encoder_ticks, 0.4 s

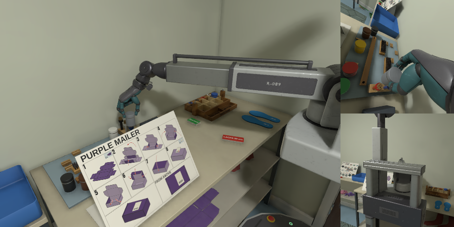R joints -25 90 242 25 -61 -44, 758 407 195, -1 0 -100, 47 88 -1, 40, tips 15 17 122, 23 72 123, 6 72 122, -8 28 67, -17 30 59. Torso joints 706. Base. Camera -63 892 675, 66 -60 -46, -68 -73 -2
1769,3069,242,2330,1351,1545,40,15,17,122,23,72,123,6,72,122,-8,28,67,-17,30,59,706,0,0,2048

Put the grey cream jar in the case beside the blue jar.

1836,3075,187,2287,1373,1631,25,16,33,119,22,63,122,6,65,120,-8,28,64,-17,31,58,706,0,0,2048
